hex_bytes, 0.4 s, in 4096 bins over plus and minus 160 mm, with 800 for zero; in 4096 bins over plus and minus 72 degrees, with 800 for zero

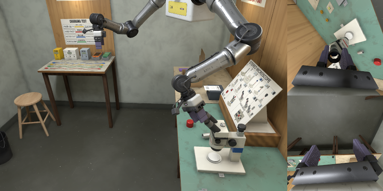R -314 383 1422, -1 100 -1, -3 1 100, 94. L 226 520 719, 47 83 -31, -41 52 75, 33. Base. Camera 1587, -1 49 87, 100 3 0

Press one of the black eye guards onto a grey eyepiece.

8008008008008008000007C780187B7F3802803FFF800800800
